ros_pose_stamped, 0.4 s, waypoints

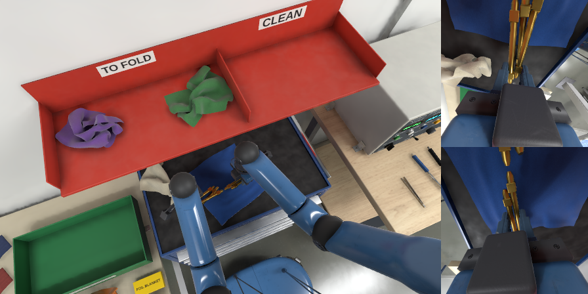R 527 -24 42, 0 0 -100, 97 25 0, 22. L 496 185 61, 0 1 -100, -98 -22 0, 27. Base. Camera 238 157 991, 42 -14 -90, -37 -93 -2
right_pose: {position: {x: 0.5269, y: -0.0240, z: 0.0422}, orientation: {x: -0.614, y: -0.789, z: 0.000, w: 0.002}}
right_gripper: {position: 0.0222}
left_pose: {position: {x: 0.4961, y: 0.1853, z: 0.0610}, orientation: {x: -0.781, y: 0.625, z: 0.002, w: 0.002}}
left_gripper: {position: 0.0266}
base: {forward: 0.0000, left: 0.0000, turn_left: 0.000}

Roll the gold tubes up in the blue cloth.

right_pose: {position: {x: 0.5288, y: -0.0813, z: 0.0460}, orientation: {x: -0.614, y: -0.789, z: 0.000, w: 0.001}}
right_gripper: {position: 0.0003}
left_pose: {position: {x: 0.5029, y: 0.1646, z: 0.0608}, orientation: {x: -0.781, y: 0.625, z: 0.000, w: 0.002}}
left_gripper: {position: 0.0000}
